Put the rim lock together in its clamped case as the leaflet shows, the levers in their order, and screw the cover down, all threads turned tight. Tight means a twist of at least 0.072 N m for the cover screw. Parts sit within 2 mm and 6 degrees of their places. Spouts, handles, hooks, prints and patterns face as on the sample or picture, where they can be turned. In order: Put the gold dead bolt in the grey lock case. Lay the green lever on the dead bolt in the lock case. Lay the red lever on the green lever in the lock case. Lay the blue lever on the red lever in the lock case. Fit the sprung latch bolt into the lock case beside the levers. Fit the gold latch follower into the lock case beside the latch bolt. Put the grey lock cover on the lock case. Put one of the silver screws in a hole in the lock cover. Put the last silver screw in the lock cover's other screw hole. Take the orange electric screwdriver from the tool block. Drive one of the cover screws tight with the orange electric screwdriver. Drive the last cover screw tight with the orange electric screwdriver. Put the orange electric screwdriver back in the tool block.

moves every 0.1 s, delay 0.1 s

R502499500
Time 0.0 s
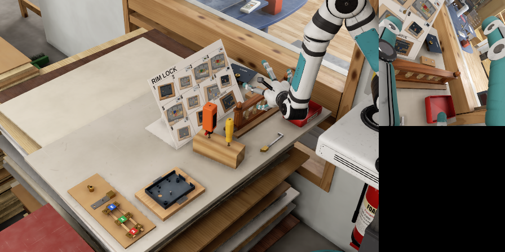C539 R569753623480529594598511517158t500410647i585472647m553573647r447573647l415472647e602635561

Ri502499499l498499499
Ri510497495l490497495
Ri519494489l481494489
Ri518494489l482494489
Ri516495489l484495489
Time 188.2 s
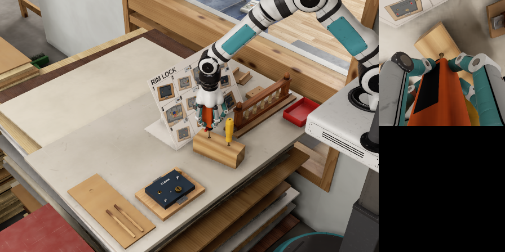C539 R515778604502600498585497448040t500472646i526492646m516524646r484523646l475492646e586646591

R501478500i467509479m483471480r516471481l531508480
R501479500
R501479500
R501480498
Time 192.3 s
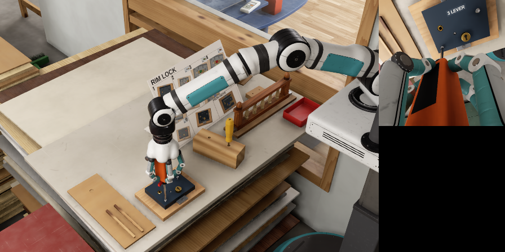C539 R476775530500600498585499448040t500472646i526492645m516523646r484523646l474491646e568675556

R503509501
hold
R503509501
hold
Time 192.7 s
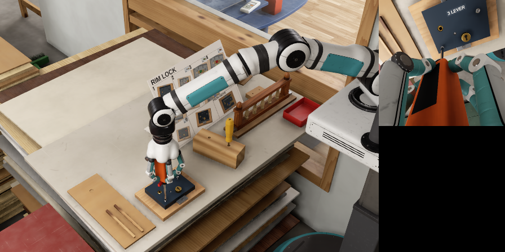C539 R476775530500600498585499448040t500472646i526492645m515524645r484523645l474492646e568675556

hold
hold
R503509500
hold
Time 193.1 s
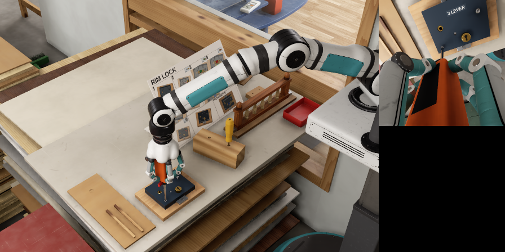C539 R476775530500600498585499448040t500472646i526492645m515524645r484523645l474492646e568675556

R504509501
hold
R503509501
hold
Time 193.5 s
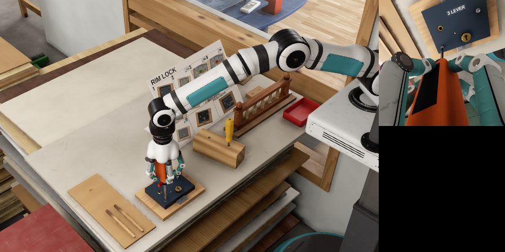C539 R476775530500600499585499448040t500472646i526492645m515524645r484523645l474492646e568675556

hold
hold
hold
hold
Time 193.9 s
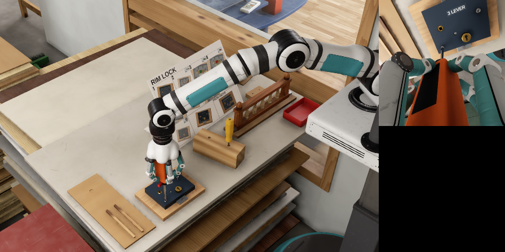C539 R476775530500600499585499448040t500472646i526492645m515524645r484523645l474492646e568675556

hold
hold
hold
hold
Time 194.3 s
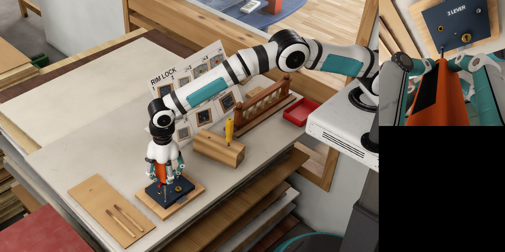C539 R476776530500600499586499448040t500472646i526491645m517523645r486524645l475493645e568676556

Ri468513480m477475480r514470481l531506481
Ri468516479m474476479r510469482l530503482
Rm471477479r508468482l529501483
Ri468518479m471478479r507467482l529500483
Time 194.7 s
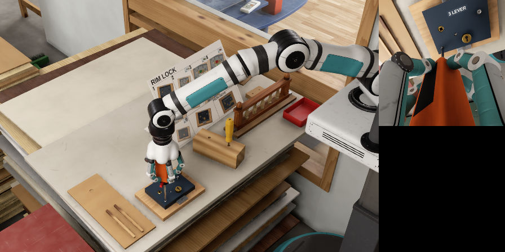C539 R476776530500600499586500450040t500472646i527488646m521520645r491526644l476496645e568676556

hold
Ri468519478m471478479r506466482l530499482
hold
Rt501526486i468520479r505465482l530498483
hold
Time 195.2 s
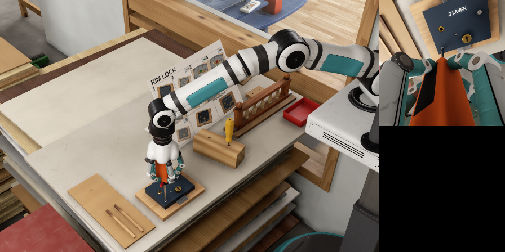C539 R476776530500600499587500450039t500472646i527489646m517521645r491526644l476495645e568675556

Rt501526486i469521478m475477480r504465482l530497483
R504501500
R504494501t501526486r503464481l531496482
R505487503t501527486i468522477
R506481508t501527485i468522476m479477481
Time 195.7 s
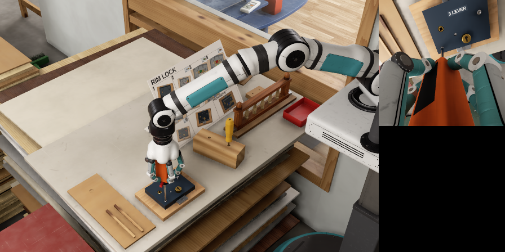C539 R476775530500600499587499451038t500472646i527490646m513522645r488525645l476493645e569674556

R512476523i467512479m485473481r516471480l530509480
R518473540
R520473552
R522481554
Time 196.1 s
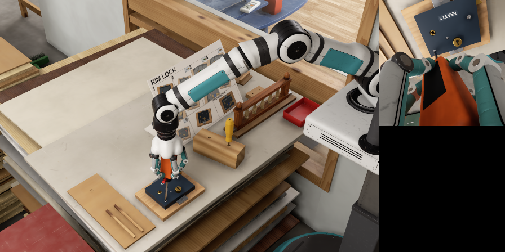C539 R480773537501600498587499450037t500471647i527493646m509522645r489524645l476494645e572666561

R517505539
R509511521
R504508508
R503502503
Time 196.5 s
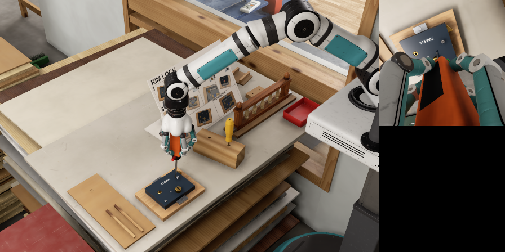C539 R486771555500600498585499448037t500471647i527493646m509522644r489524645l476494645e575658568

hold
hold
R502499500506500497500
R501500501511500495500
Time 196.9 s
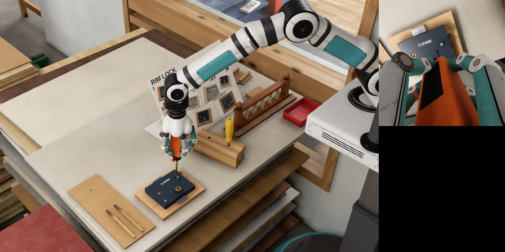C539 R487772556500600498585499448037t500471647i527493646m509522644r489524645l476494645e575658569

R500502500509500496500
R501502501
R503502501i466508479m489473482r515472480l529509481
R502502501
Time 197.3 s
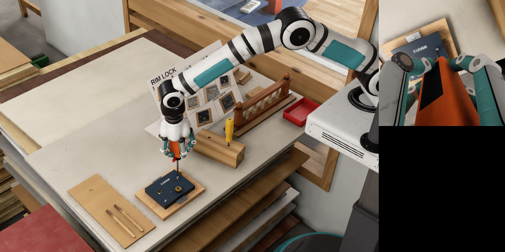C539 R486773556506599509585500448037t500471647i527493646m509522644r489524645l476494645e573662566

R501503500
R502504500
R502505500
R502507500
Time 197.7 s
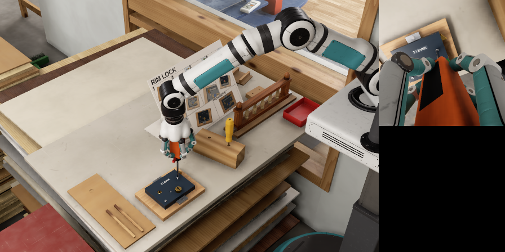C539 R486774556505599509585500448037t500471647i527492646m509522644r489524645l476494645e572663566

R502508500
R503509500
R503510500
hold
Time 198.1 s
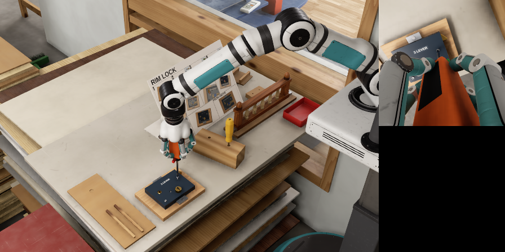C539 R486774556505599509585501448036t500471647i527492646m509522644r489524645l476494645e572663566

Ri466510479m488474483l530508481
R504510501
hold
hold
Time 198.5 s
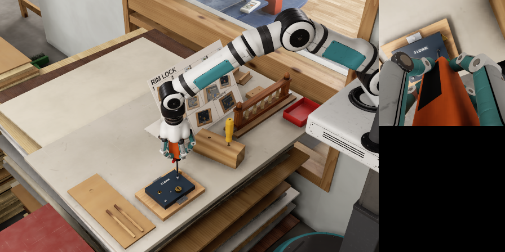C539 R486774556505599509585501448036t500471647i527492646m509522644r489524645l476494645e572664566

hold
hold
hold
R504510501
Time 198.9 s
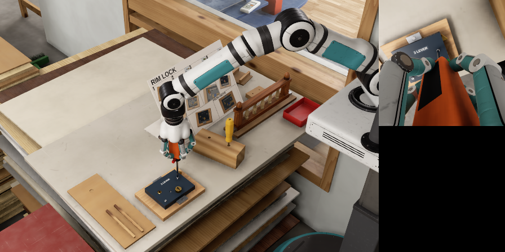C539 R486774556505599509585501448036t500471647i527492646m509522644r489524645l476494645e572664566

hold
hold
hold
hold
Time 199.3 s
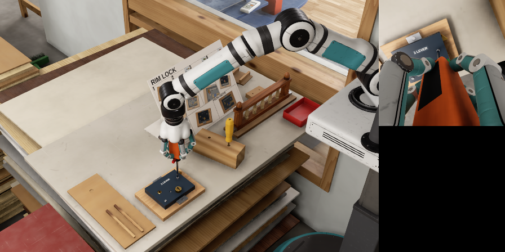C539 R486775556505599509585501448036t500471647i527492646m509522644r489524645l476494645e572664566

hold
hold
R504509500
hold
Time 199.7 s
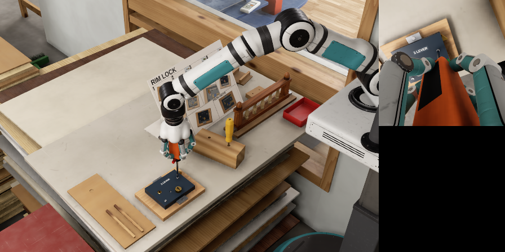C539 R486775556505599509585501448036t500471647i527492646m509522644r489524645l476494645e572664566

R504509501
hold
hold
hold
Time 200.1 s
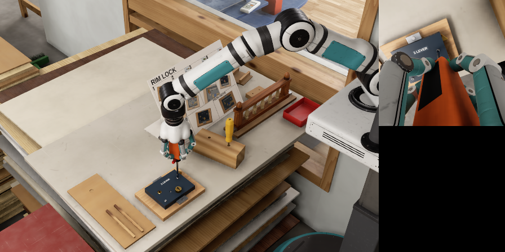C539 R486775556505599509585501448036t500471647i527493646m509522644r489524645l476494645e572664566

hold
hold
hold
hold
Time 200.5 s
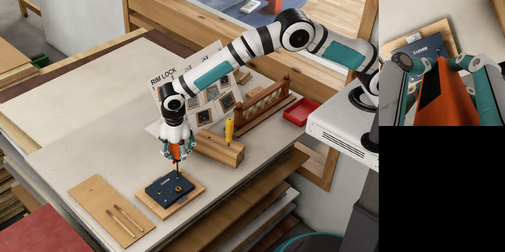C539 R486775556505599509586501449036t500471647i527491646m510521644r490524645l476495645e572664566

Ri467512478m485475482r511470481l530505481
Ri467514478m483475481r509469482l529503482
Ri466516478m481476481r507469482l529501482
hold
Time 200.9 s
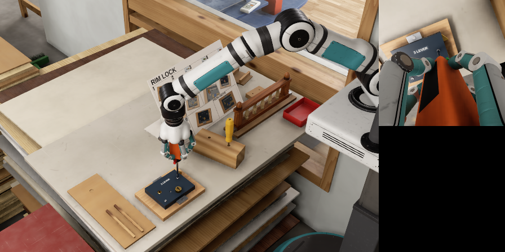C539 R486775556504599509586501450037t500471647i528489646m513521644r494525644l477497644e572664565

Ri467516478m481476481r506468482l529500482
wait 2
R504500501i467517478m480477481r505468482l530499482
R504493501
R505485503i467518478r505467482l530498482
R509477508500504500500
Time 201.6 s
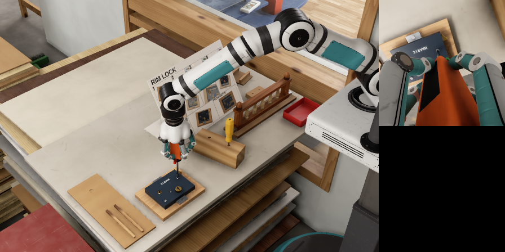C539 R486775556505599509587500450037t500471647i528490646m512521644r492525645l476496645e572663566

R518468522500505501500i466512478m485474481r512470480l530506480
R527460537500507501500
R533456550501508501500
R538479551501507499500i467509479m491474484r515472480
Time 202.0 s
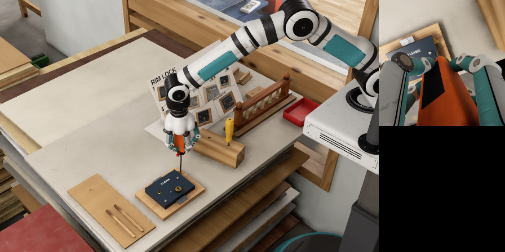C539 R492767564504600508585501447036t500471647i527493646m507522643r489523645l475494645e579653570

R534490550501506499500
R533493550500506499500
R535496549500506499500
R534500546500505500500
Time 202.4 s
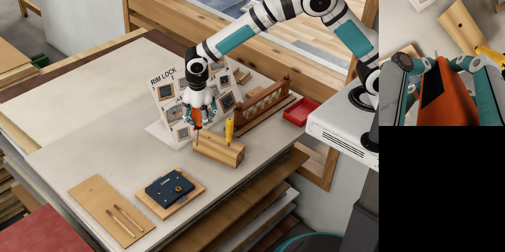C539 R507761586506600508580500440036t500471647i527493646m507522643r489523645l475494645e589642580

R526506533501503500500
R515511518501502500500i467508479r515473480l530509480
R506509506
hold
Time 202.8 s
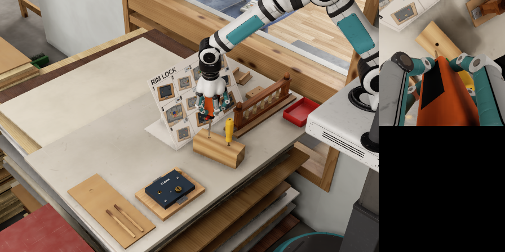C539 R517763601506600508576500435036t500471647i527493646m507522643r489523645l475494645e593639585

hold
hold
R500501502502500498500
R497505503504500497500i466507479m492474484
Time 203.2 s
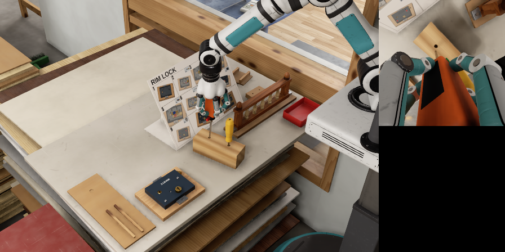C539 R517765601506599508576500435036t500471647i527493646m507522643r489523645l475494645e593639586

R498508502
R500510500
R502515500501500500500
R502521500
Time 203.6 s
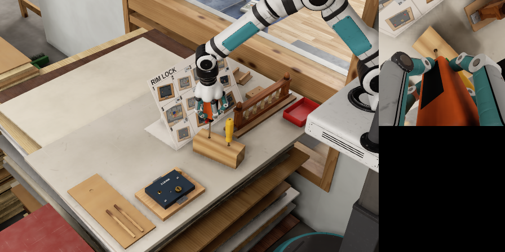C539 R516768602509599511576500435036t500471647i527492646m508522643r490523645l475494645e589642585

R501526500
R501526500m492474484l530510479
R502520500
R503512499
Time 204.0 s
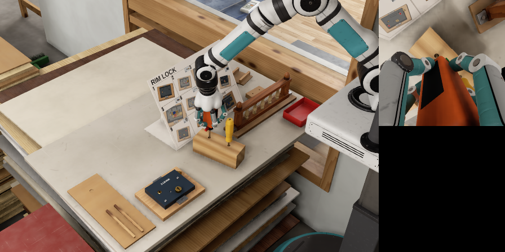C539 R516779602509599512576501435036t500471647i527492646m508522643r490523645l475494645e584647586

R503505499
hold
hold
R502500500t500522489i474505486m491482490r512479487l524508486
Rt500508497i490502496m498493497r504492496l509503496
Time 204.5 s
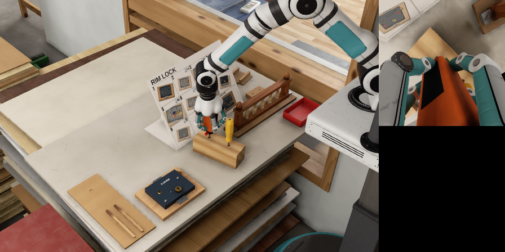C539 R516783602509599512576501435036t500471647i527492646m508521643r490523645l475494645e582649586

Rt500499500i500500501m500500501r499500500l500500501
Ri501500500m501500500l499500500
R502499500m501500500r499500500
Rt500500499i500500499m501500499r500500499l500500499
Rt500498499i502500499m502502499r499502499l498500499
Rt500495499i505498499m507506501r494505500l493497500
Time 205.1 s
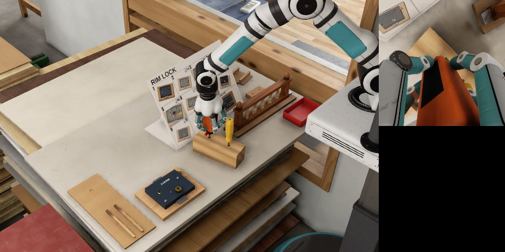C539 R516783602509599512576501435041t500468648i530491647m509523644r488525646l473493646e582649586

Rt500491499i509496500m513510502r489508501l488495501
Rt500494499i507497500m512508502r490506501l491495501
Rt500497500m508504502
hold
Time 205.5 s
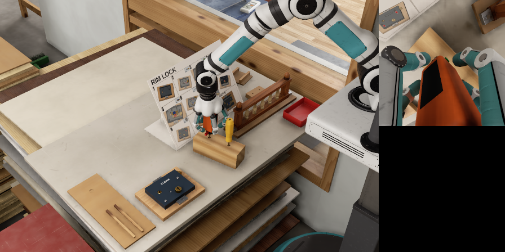C539 R516783602509599512576501435060t500460646i537488646m519531645r480532646l464489646e582649586

hold
Rm501500500r499500500
R501498500
R501494500
R502489500
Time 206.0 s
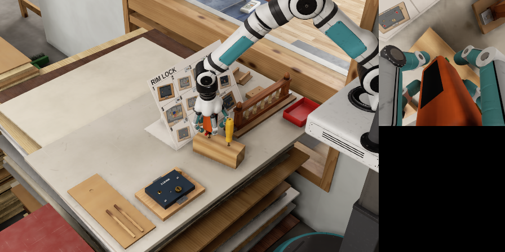C539 R516783602509599512576501435064t500460647i538488646m523532646r477533646l462488646e582649586

R502481500
R502474500
R501462500
R502453500
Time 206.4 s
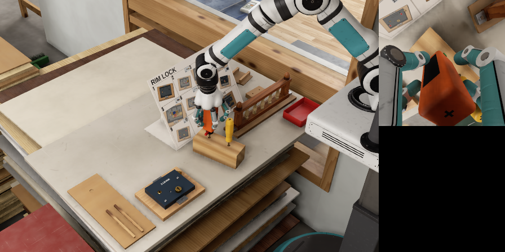C539 R516774602509599512576501435064t500460647i538488646m523532646r477533646l462488646e586645586

R501449500
R502453500
R501463500
R501474500
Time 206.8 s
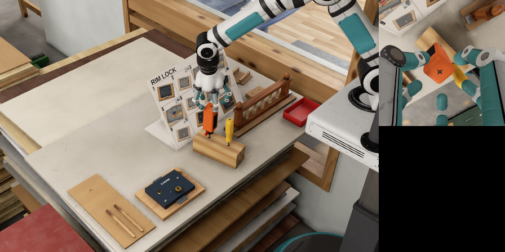C539 R516754602509599512576501435064t500460647i538488646m523532646r477533646l462488646e595638584

R501486500
hold
hold
hold
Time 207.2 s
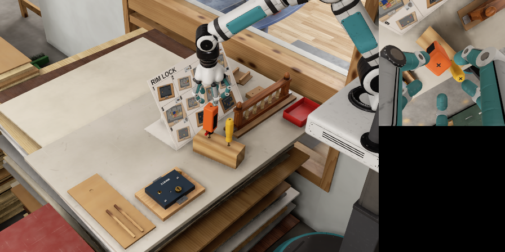C539 R516749602509599512576501435064t500460647i538488646m523532646r477533646l462488646e598636584

hold
hold
hold
hold
